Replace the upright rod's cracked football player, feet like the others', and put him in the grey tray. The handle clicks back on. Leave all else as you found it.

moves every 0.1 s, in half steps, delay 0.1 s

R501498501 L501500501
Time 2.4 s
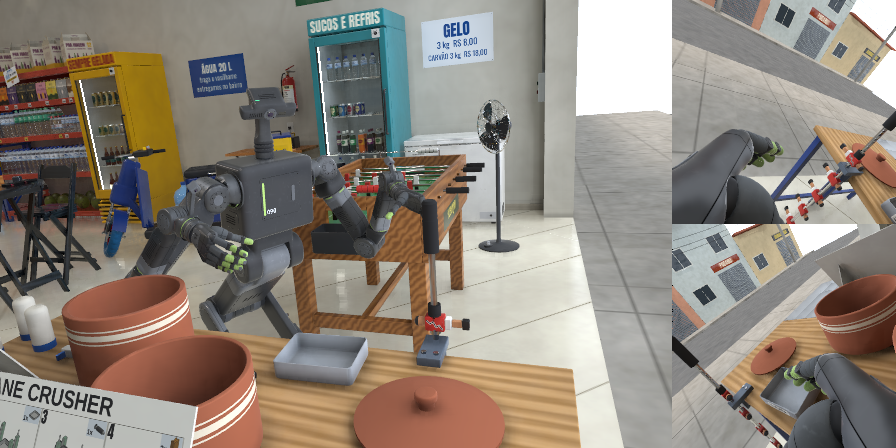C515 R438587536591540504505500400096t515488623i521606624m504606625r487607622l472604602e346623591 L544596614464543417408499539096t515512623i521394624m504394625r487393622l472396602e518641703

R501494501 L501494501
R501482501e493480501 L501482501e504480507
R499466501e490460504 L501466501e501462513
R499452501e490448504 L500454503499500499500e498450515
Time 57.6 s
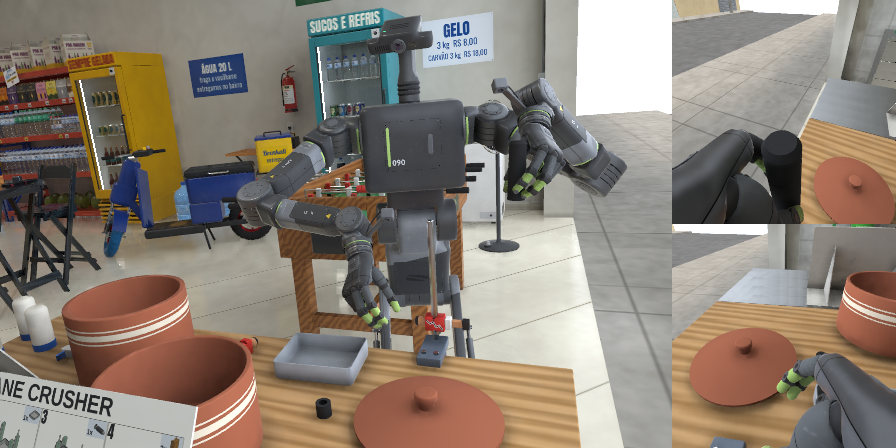C515 R520613491550582472452499412059t515510625i523584626m507584626r490540566l479539559e443567571 L580553482445581480467500594022t515474624i525438626m506434625r490457556l478458551e652563549

R567486569501480499500e506506497
R555488556501484499500
R537492539500488500500
R520496522
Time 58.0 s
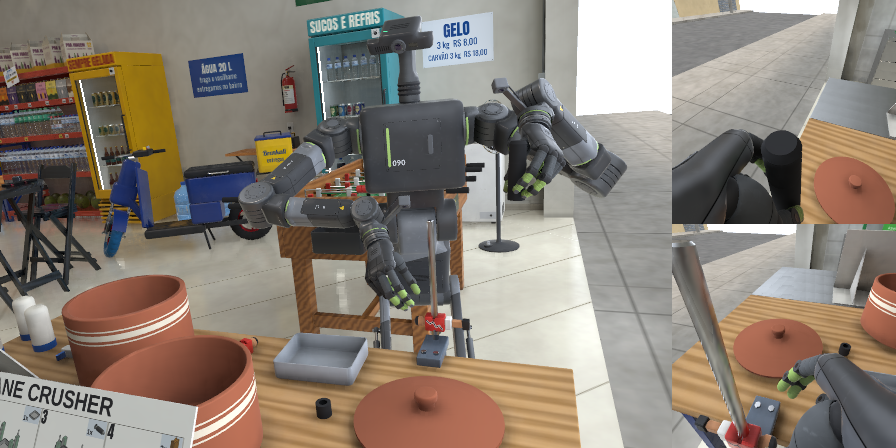C515 R532611503553582478463499407061t515509625i524585626m507585626r490540566l479539559e444569570 L580553482445581480467500594022t515474624i525438626m506434625r490457556l478458551e651563549

hold
hold
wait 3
R497498503
hold
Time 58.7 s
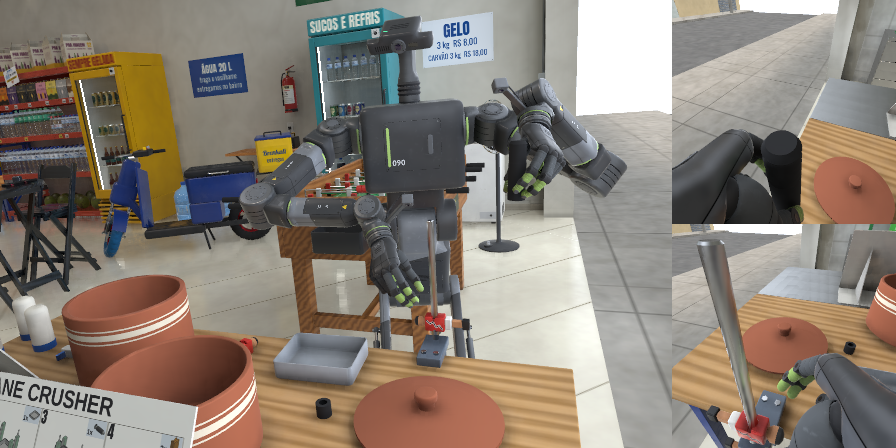C515 R533611503553582479463500407061t515509625i524585626m507585626r490540566l479539559e444569571 L580553482445581480467500594022t515474624i525438626m506434625r490457556l478458551e651563549

hold
R499498501
hold
R501500501
R513518496
R525538491t500502500i500499500m500497500
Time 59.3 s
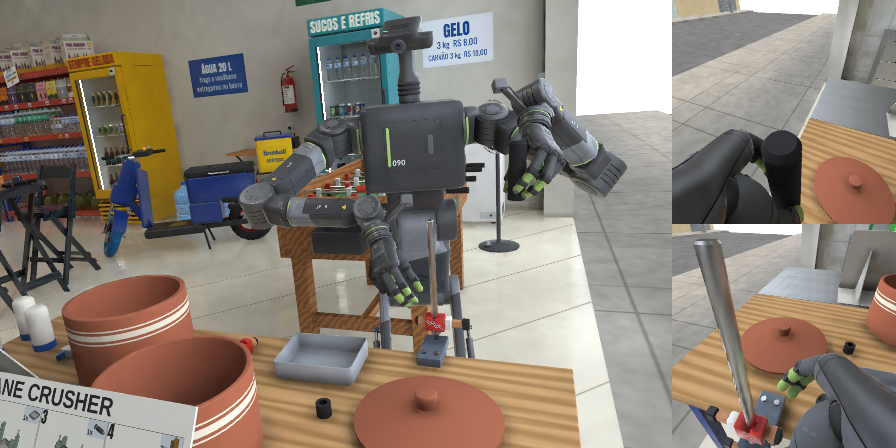C515 R533611503553582479463499407061t515509625i524585626m507585626r490540566l479539559e445570570 L580553482445581480467500594022t515474624i525438626m506434625r490457556l478458551e651563549

R533550489i500500499m500498500
R535550488t500509500i500497500m500495499r500500498l500500499e539526487
R529540490500502500500t500504500i500497500m500495500r499500500l500500501
R520528495t500504500i500495500m500495500r500500501
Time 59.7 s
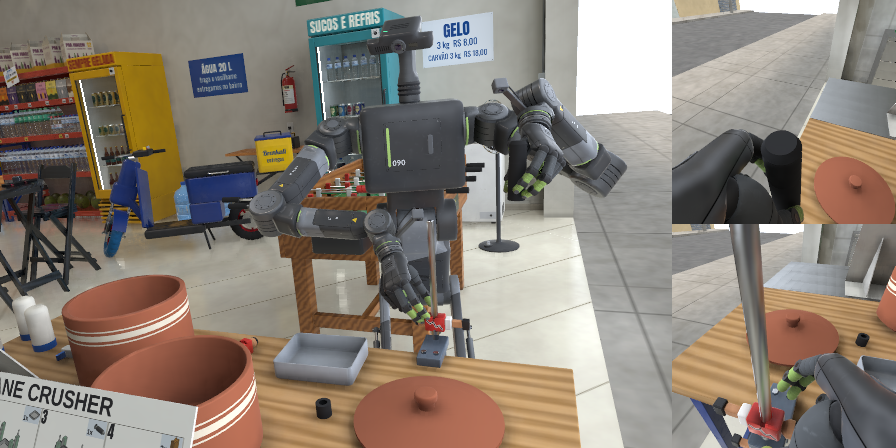C515 R539621501553582479463500407057t515512625i523584625m507582626r490540566l479539559e451574569 L580553482445581480467500594022t515474624i525438626m506434625r490457556l478458551e651563549

R510516499t500503500i500495500m500495500r500500501l500500501
R503506500t500504500i500495500m500494500
Rt500504500i500495500m500495500
Rt500504500i500495500m500495500
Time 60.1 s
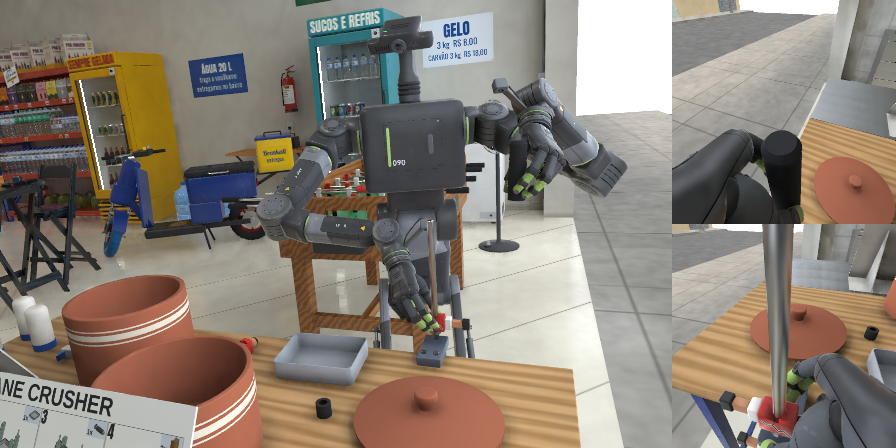C515 R542625500553582479463500407043t515518625i523577625m507574625r490540566l478539560e455577568 L580553482445581480467500594022t515474624i525438626m506434625r490457556l478458551e652563549

Rt500504500i500495500m500495500
Rt500505500i500495500m500495500
Rt500505500i500495500m500495500
Rt500505500i500495500m500495500
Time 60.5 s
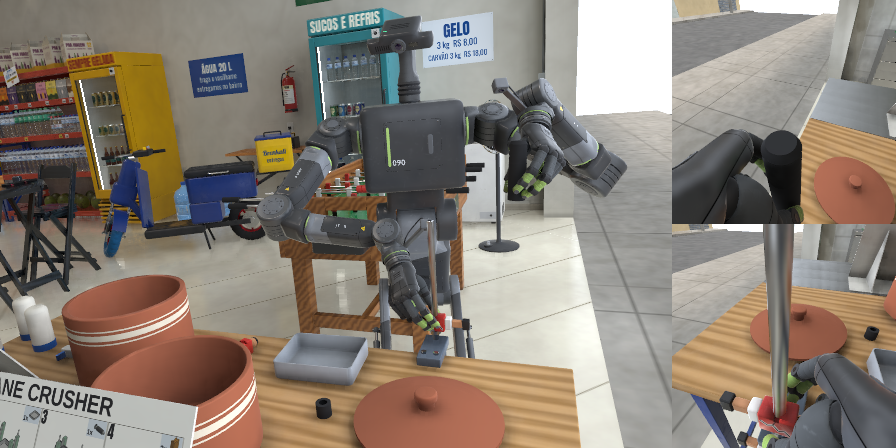C515 R542625500553582479463500407032t515523625i523571625m506568626r490540566l478539560e455577568 L580553482445581480467500594022t515474624i525438626m506434625r490457556l478458551e652563549

Rt500505500i500495500m500494500
Rt500506500i500495500m500500499
Rt500506500i500494500m500501499
Rt500501499i500499499m500498499
